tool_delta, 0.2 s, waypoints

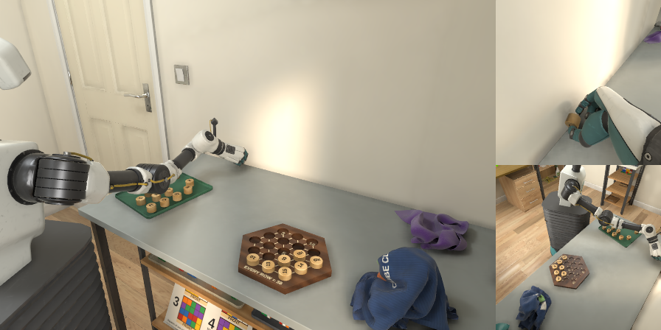R -45 549 1338, 14 71 69, 98 0 -19, 17, tips 16 25 124, 16 69 125, 6 44 74, -10 40 66, -21 39 59. Base. Camera 1359, 0 40 92, 100 1 0

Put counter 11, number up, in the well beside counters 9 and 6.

R500500507500500500503t500498500i500503500m500500501r500500501l500500500 B500500500
